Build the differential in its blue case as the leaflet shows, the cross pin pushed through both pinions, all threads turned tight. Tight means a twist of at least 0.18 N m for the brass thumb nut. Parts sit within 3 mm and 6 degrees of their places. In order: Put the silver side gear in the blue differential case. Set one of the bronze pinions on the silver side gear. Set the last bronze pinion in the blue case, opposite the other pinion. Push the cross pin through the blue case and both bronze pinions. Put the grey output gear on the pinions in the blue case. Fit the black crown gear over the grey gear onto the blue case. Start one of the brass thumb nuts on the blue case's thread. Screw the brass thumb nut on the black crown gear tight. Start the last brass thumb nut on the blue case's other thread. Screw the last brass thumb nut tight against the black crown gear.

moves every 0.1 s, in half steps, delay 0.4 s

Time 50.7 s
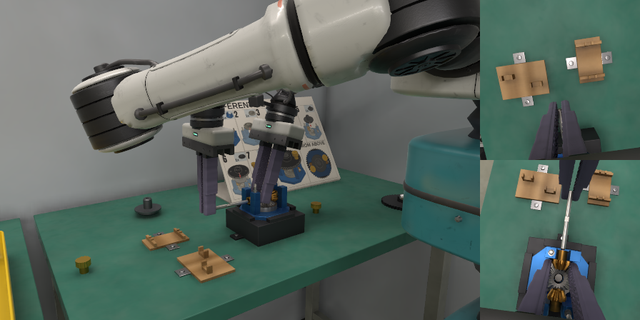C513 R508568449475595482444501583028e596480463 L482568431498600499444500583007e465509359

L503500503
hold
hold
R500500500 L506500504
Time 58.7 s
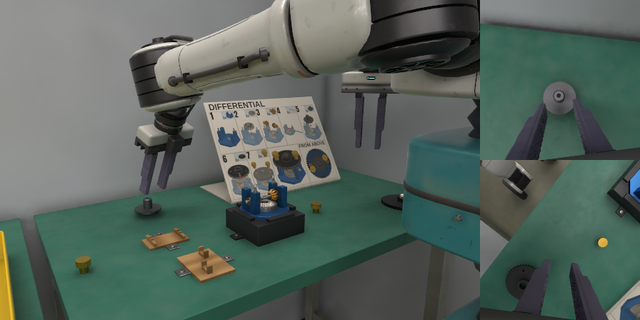C513 R574544473500600500409500542032e647460469 L443569473468591528564499577042e475501380

L500500500
L496506501
L493514505
L492524507
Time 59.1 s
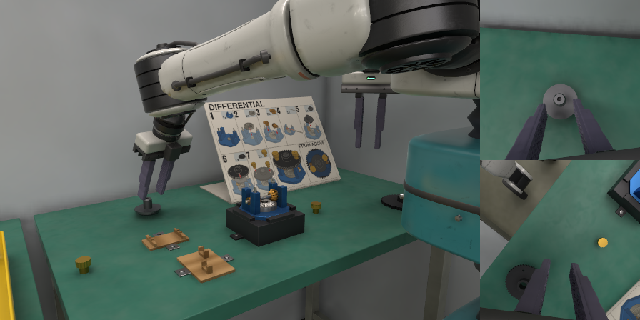C513 R574544473500600500409500542032e647460469 L442572474467590529566500575042e476502381

L489530511
L489528511
L492520507
L495510504
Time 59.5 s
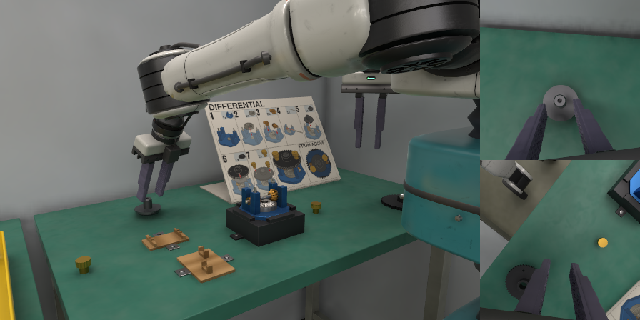C513 R574544473500600500409500542032e647460469 L441574474467590529566500576042e477503381

L499504503
hold
hold
L499500498500502500460
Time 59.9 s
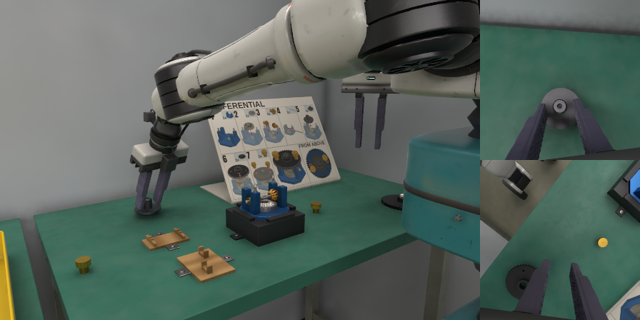C513 R574544473500600500409500542032e647460469 L439580476467590529566500576042e481505386

L499500498500500500460
L500500500500500500460
hold
L500500500500500500468
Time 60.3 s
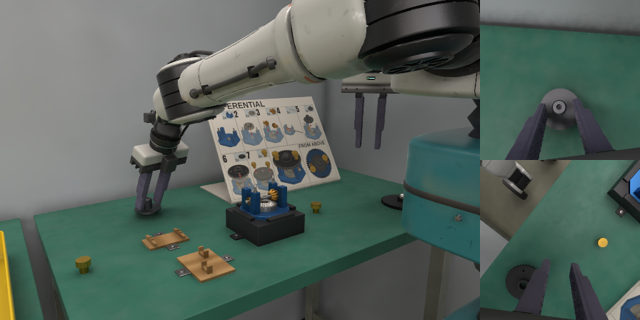C513 R574544473500600500409500542032e647460469 L439580476467590529566500575042e482505386

hold
hold
hold
hold
